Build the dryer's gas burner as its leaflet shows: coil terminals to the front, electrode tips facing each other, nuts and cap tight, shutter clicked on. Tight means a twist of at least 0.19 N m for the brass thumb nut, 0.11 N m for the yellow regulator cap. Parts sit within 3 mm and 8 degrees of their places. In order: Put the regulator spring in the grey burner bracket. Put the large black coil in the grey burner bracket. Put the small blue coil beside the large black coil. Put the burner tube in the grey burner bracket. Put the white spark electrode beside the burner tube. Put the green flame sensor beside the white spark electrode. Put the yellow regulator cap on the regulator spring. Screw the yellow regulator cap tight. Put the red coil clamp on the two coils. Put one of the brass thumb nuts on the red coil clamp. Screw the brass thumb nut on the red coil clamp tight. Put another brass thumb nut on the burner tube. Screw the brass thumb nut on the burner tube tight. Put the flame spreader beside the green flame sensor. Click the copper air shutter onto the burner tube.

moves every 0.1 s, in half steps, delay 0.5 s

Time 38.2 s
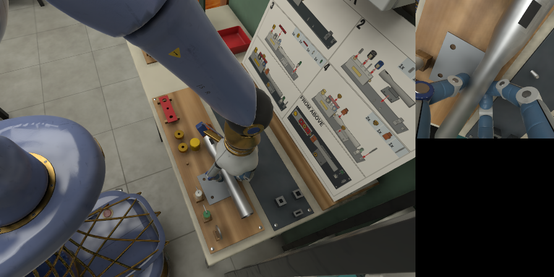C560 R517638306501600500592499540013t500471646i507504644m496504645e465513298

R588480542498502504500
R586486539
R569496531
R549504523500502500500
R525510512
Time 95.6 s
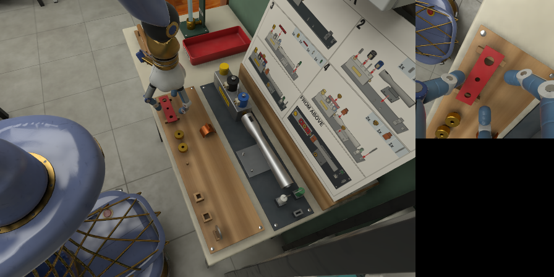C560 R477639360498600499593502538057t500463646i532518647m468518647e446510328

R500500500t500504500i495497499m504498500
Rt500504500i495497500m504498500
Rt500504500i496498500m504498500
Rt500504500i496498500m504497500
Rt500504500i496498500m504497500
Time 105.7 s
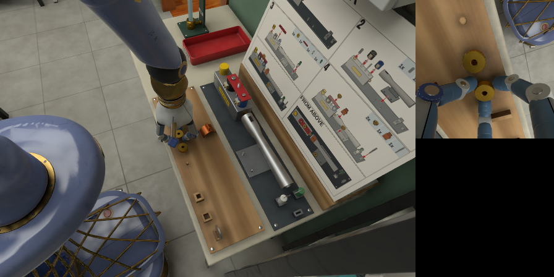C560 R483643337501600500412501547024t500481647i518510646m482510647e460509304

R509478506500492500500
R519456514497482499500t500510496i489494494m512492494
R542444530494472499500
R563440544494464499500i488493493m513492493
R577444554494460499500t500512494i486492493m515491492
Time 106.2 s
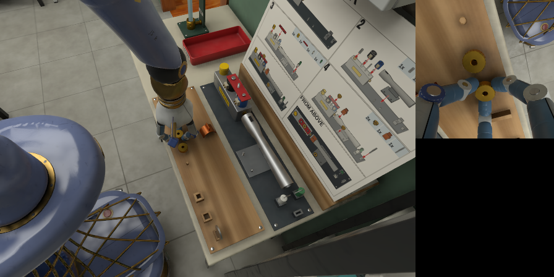C560 R483643337501600500412501547020t500483646i515509646m484509646e460509304

R581446557494460499500t500514494i485491492m517490491
R582448558492460498500t500514493i484491491m517490490
R583450560492460498500
R582454558494462499500
R577458554494464499500
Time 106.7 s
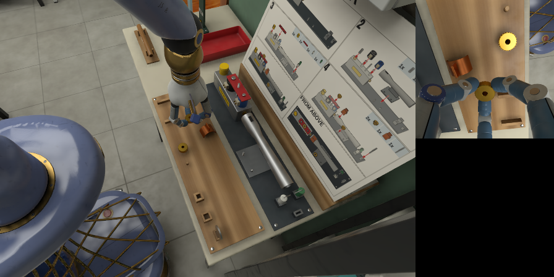C560 R495629345502600497403503522020t500483647i515509646m484509646e460509301

R563468544494468499500
R547482534494474499500
R526500517
R509510506499494498500t500511495i487491493m515491492
Rt500509496i489493495m512492494
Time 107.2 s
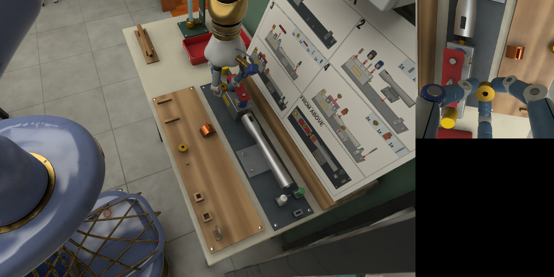C560 R514618359504600492400503491019t500484646i515509646m484509646e467516306

R500504500502500499500
hold
Ri488493494
hold
hold
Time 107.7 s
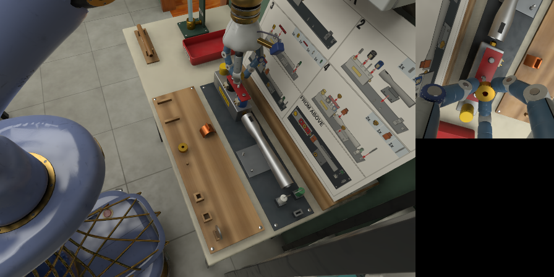C560 R523616364506599489403503475020t500483646i516509646m484509646e472524312

R500500500
R500504500
R502510499
R502512499
R502510499
R500506500
R502504499
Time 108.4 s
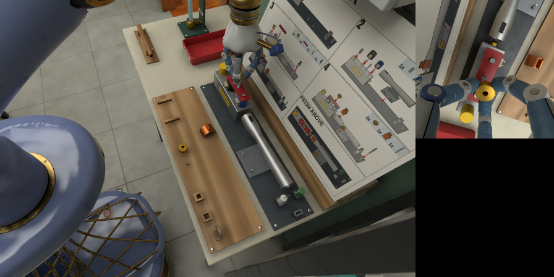C560 R523616365506599490403503475020t500483646i516509646m484509646e472524311

R501502497
R502502496501500502500
R502504496509500506500
R502506496514500507500
R501504494514500507500t500510495i487493493m513491493
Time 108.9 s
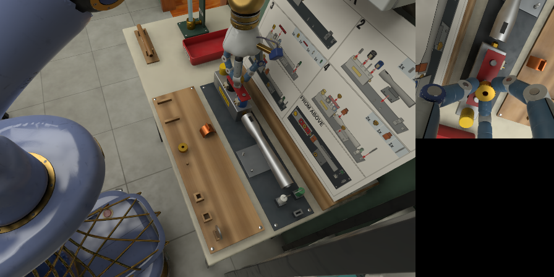C560 R523619364506599490403503475020t500483646i516509646m484509646e473526312

R501506497511500505500t500511495i487492493
R500508500i486491492m515491492
R500508500503500501500
hold
Rt500509496i489493494m512492494
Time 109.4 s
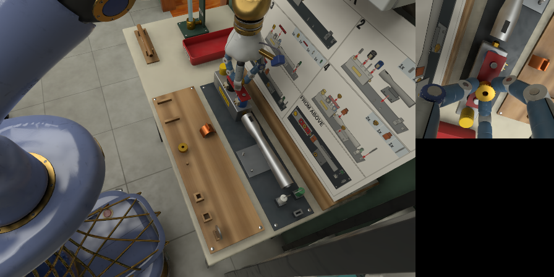C560 R524620364502600496403501475020t500483646i515509646m484509646e474526309

R500502500
Rt500510495i488493493m513492493
R500502500500526500500t500512494i485491491m516490491
R500502500500572500500t500514493i484490490m517489490
R500502500500606500500
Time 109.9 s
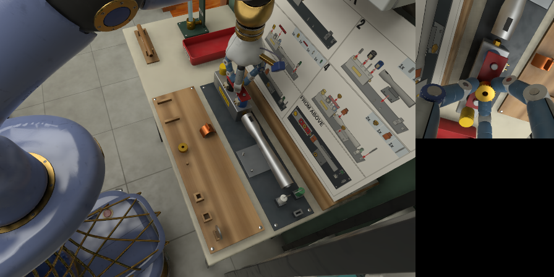C560 R523621364501600500403501476020t500483646i515509646m484509646e475526306

R500500500500618500500
R500500500500620500500i483491491
R501500502500620500500
R501500502500620500500
R501500502500620500500
R501500502500620500500
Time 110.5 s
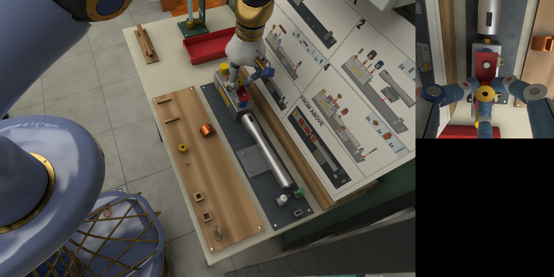C560 R523621364501600500404501529019t500483646i516508646m485509646e473524310

R501500502500620500500
R501500502500620500500
R503500501500620500500
R503500501500620500500
R503500501500620500500
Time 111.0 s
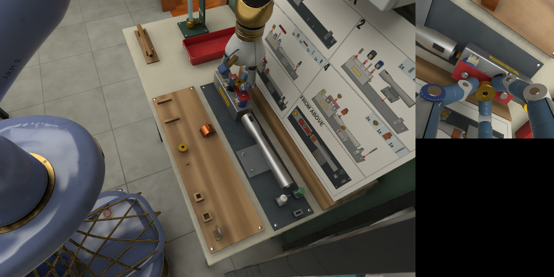C560 R523621364500600500481500598019t500483646i516508646m485509646e468522316

R503500501500620500500i482492490m515489491
R503500501499620498500
R503500501499620498500
R503500501500620500500
R502500499500618500500
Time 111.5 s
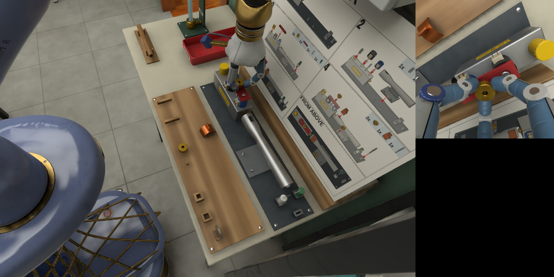C560 R523621364500600500578500563019t500483646i516508646m485509646e464521323

R502500499499618498500
R502500499499620498500
R502500499499620498500
R502500499499620498500
R502500499500620500500i484492491
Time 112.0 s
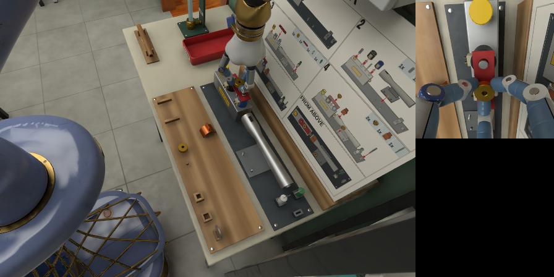C560 R523622364500600500592501461019t500482646i515508645m484508646e459522330

R500500500500620500500
R500500500499620498500
R500500500499594498500
R500500500500548500500
hold
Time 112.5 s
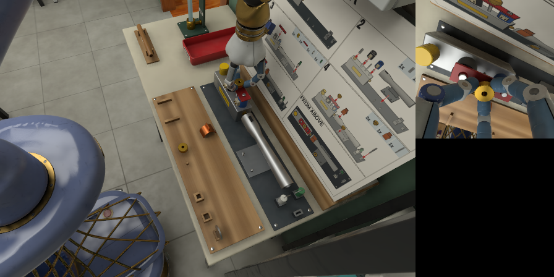C560 R523622364500600500509500400019t500483646i515509645m484508646e455524337

hold
hold
Rt500512495i487492493m514491492
Rt500510496i490494495m512492494
R500502500
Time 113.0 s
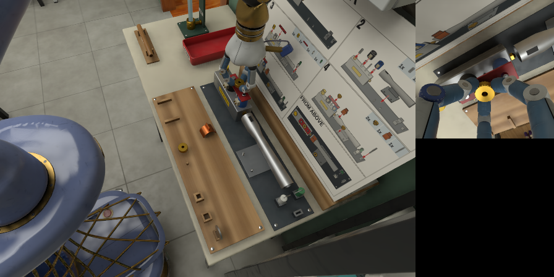C560 R523622364500600500438500422019t500483646i515509645m484509646e453525341

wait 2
Rt500508496i491494495m510494495
Rt500503499i497498499m503498499
Rt500499500i501500500m499500500
Rt500499500i501501500m499500500
Rt500498500i502501500m499501500
Rt500498500i502501500m498501500
Rt500496500i503502500m497502500
Ri502501500
Rt500497500m499501500
Ri501500500
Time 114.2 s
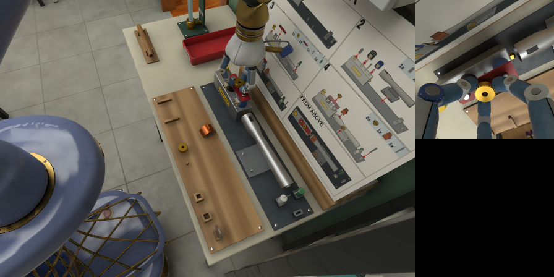C560 R523622364500600500438500421024t500481647i517510646m482510647e453526341

R500498500500492500500
R500500500500452500500
R498500501500408500500
R500500500500386500500
R500498500500380500500
